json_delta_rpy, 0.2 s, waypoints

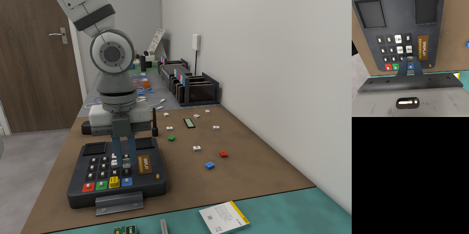R 445 -101 67, 0 0 -100, 98 -22 0, 15. Base. Camera 369 -506 339, 39 83 -40, 90 -43 0

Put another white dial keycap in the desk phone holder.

{"arm": {"position": {"x": -2.1, "y": -1.4, "z": -2.0}, "rotation": {"roll": 0.1, "pitch": 0.0, "yaw": -0.8}, "grip": 0.09}, "base": {"forward": -0.3, "left": 0.0, "turn_left": 0.0}}
